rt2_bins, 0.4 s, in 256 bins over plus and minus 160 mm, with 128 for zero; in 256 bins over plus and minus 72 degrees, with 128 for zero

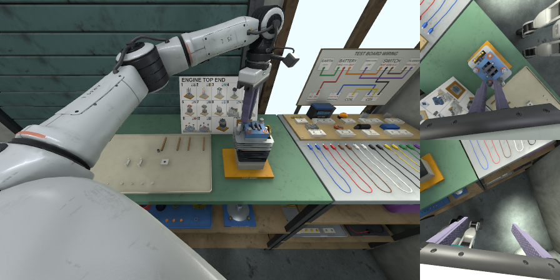R 405 -302 299, 0 0 -100, 0 -100 0, 128. L 568 178 232, 0 0 -100, -100 4 1, 19. Base. Head 34 42. Camera 139 47 506, 62 42 -67, 56 -83 0

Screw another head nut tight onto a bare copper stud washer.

0 128 128 128 128 128 128 0 128 128 128 128 128 210 217 128 128 128 128 128
